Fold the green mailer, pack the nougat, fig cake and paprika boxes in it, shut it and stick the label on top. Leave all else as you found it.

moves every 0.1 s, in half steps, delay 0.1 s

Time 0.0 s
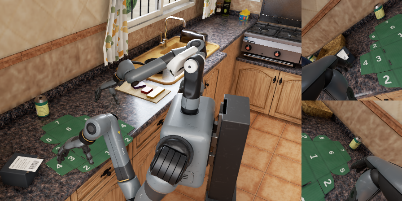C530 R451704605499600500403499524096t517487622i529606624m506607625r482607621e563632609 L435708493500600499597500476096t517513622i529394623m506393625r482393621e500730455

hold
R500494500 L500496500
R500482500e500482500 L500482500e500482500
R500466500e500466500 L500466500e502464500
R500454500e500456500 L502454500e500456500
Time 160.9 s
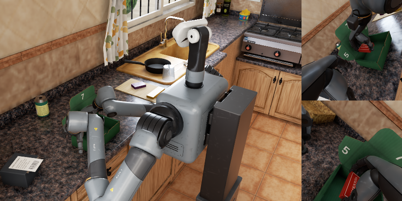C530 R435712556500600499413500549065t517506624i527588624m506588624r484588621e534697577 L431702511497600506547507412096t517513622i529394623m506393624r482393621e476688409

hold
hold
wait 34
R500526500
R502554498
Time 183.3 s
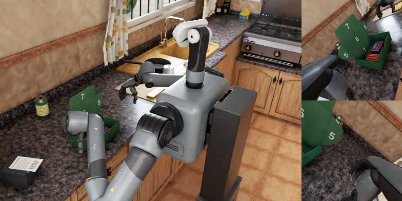C530 R481710627499600499413500550064t517507624i527587625m506587625r484588621e593672609 L431702511497600506547507412096t517513622i529394623m506393624r482393621e476688409

R557506593
R555506593500502498500
R555506591
R557506591502502500500
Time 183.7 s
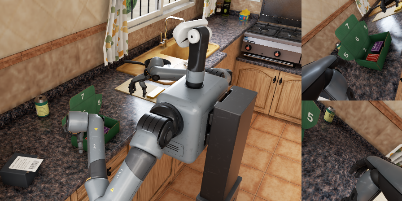C530 R495712650500600499414500551064t517507624i527587625m506587625r484588621e601666608 L431702511497600506547507412096t517513622i529394623m506393624r482393621e476688409

R557506593
R557504593500502500500
R555504591
R555506591
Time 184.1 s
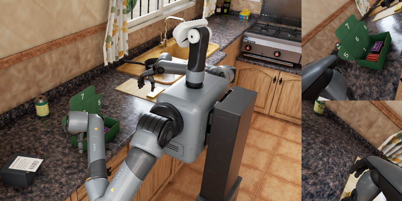C530 R507713670500600499414500552064t517507624i527587625m506587625r484588621e603662609 L431702510497600506547507412096t517513622i529394623m506393624r482393621e476688409

R555506593
R557504593502502500500
R554504585
R533504551
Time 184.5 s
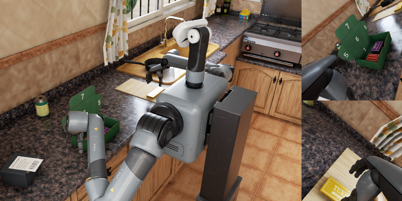C530 R518714687499600500415500552064t517507624i527587625m506587625r484588621e600661611 L431702511497600506547507412096t517513622i529394623m506393624r482393621e476688409

R511502516
hold
hold
hold
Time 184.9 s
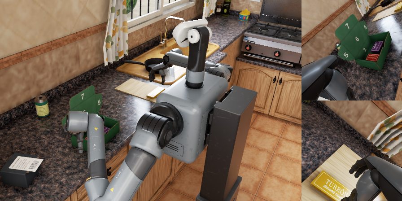C530 R519714689500600500415500552064t517507624i527587625m506587625r484588621e599662611 L431702510497600506547507412096t517513622i529394623m506393624r482393621e476688409

hold
hold
hold
hold
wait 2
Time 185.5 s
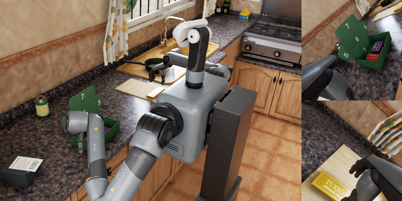C530 R519714689500600500415500552064t517507624i527587625m506587625r484588621e599662611 L431702511497600506547507412096t517513622i529394623m506393624r482393621e476688409

hold
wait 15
R492532491
R488562482
R491568484
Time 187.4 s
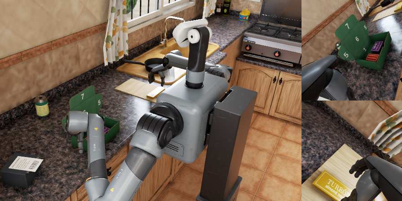C530 R518721688500600500415500552064t517507624i527587625m506587625r484588621e599665610 L431702510497600506547507412096t517513622i529394623m506393624r482393621e476688409

R494558491t500503500i500498500m500497500r500496500
R497548496t500505500i499493500m500495500r501494500
R500538498i500495500m500495500
R500522498t500505500i500496500m500495500r500495500
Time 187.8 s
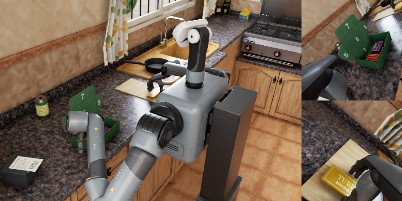C530 R517732686500600500415500552056t517510624i527582625m506583625r484583621e597670609 L431702511497600506547507412096t517513622i529394623m506393624r482393621e476688409

Rt500504500i500496500m500495500r500495500
Rt500504500
Rt500502500i500498500m500499500r500495500
Rt500505500i500497500
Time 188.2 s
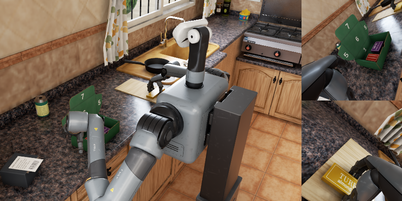C530 R517732686499600501415499552051t517513624i527580625m506580625r485577621e597670609 L431702510497600506547507412096t517513622i529394623m506393624r482393621e476688409

Rt500511499i499493499m500497499r500496500
Rr500499500
Rt501511499i499493499m500496500
Rt501511499i500494499m500497500r500499500
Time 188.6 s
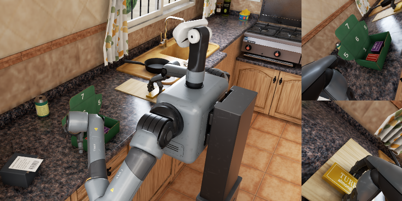C530 R517732686500600500415500552046t517515624i526577624m506577624r485577621e597670609 L431702510497600506547507412096t517513622i529394623m506393624r482393621e476688409

hold
Ri499494500
Rt501511499m500497500r500498500
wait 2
R500486500
R500464498e509476506
R495428495e518460509
